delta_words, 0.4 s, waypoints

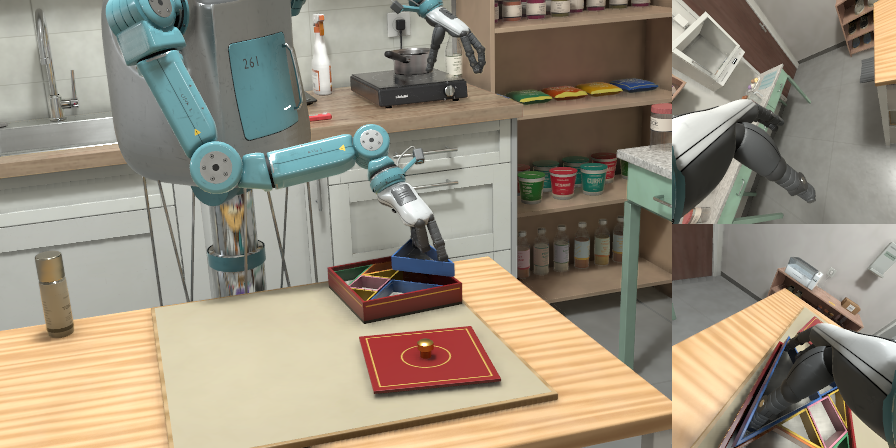R 131 563 1514, 23 97 6, 31 -1 -95, 71, tips 20 -18 121, 21 101 125, 6 36 72. L 251 318 2080, 0 100 0, -88 0 48, 96, tips 15 12 123, 21 -106 124, 4 -106 125. Base. Camera 641, -2 31 95, 100 6 0

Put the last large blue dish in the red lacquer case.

R down 8 tipright 2 open 23t499483490i501518493m500500500 L right 1 B500500500
